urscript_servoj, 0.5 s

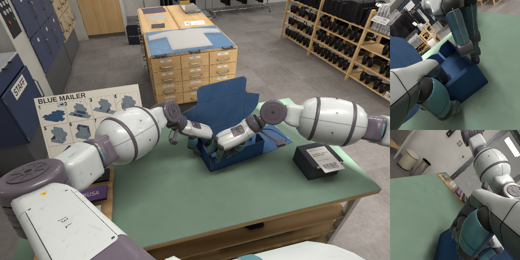R joints 81 37 -74 99 99 -42 -60, 675 61 895, 22 32 -92, -16 94 29, 0, tips 29 54 100, 26 59 153, 8 54 93. L joints 92 40 -86 82 106 -49 -58, 770 100 846, 8 -4 -100, -9 100 -5, 3, tips 20 -44 152, 29 -69 153, 6 -67 153. Torso joints 482. Base. Camera 89 253 1535, 76 -14 -64, -21 -98 -3
servoj([1.4187, 0.6515, -1.2876, 1.7274, 1.7214, -0.7417, -1.0435]) # right
rq_move(255) # right
set_thumb([0.029, 0.054, 0.100]) # right
set_index([0.026, 0.059, 0.153]) # right
set_middle([0.008, 0.054, 0.093]) # right
servoj([1.6142, 0.7030, -1.5010, 1.4350, 1.8556, -0.8630, -1.0041]) # left
rq_move(249) # left
set_thumb([0.020, -0.044, 0.152]) # left
set_index([0.029, -0.069, 0.153]) # left
set_middle([0.006, -0.067, 0.153]) # left
set_torso([0.482])
set_base([0.000, 0.000, 0.0000])

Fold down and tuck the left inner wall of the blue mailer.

servoj([1.4743, 0.5985, -1.2815, 1.6697, 1.7405, -0.7728, -1.0266]) # right
set_thumb([0.029, 0.055, 0.100]) # right
set_index([0.026, 0.060, 0.154]) # right
servoj([1.6067, 0.6990, -1.5023, 1.4262, 1.8593, -0.8633, -1.0119]) # left
rq_move(255) # left
set_thumb([0.025, -0.068, 0.143]) # left
set_index([0.029, -0.055, 0.147]) # left
set_middle([0.006, -0.059, 0.150]) # left
set_base([0.000, 0.000, 0.0001])
